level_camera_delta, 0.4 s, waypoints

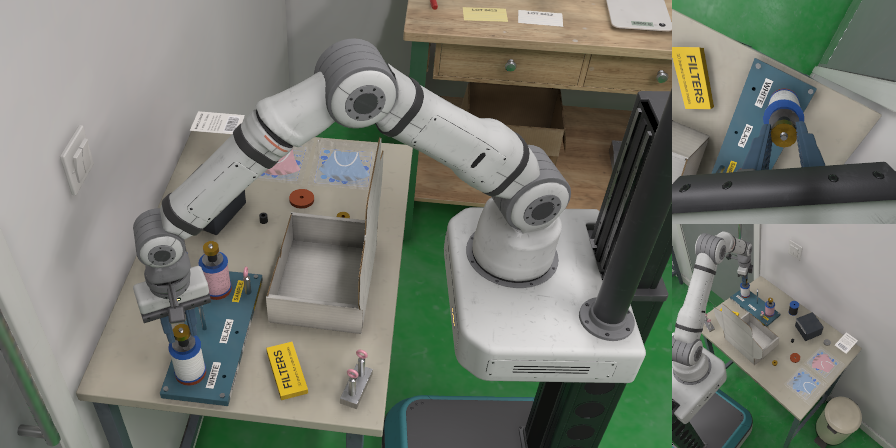R -262 1046 819, 1 100 0, -92 1 -39, 27. Base. Camera 1182, 0 70 72, 100 0 0

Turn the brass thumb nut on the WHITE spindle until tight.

R500501500501603500492
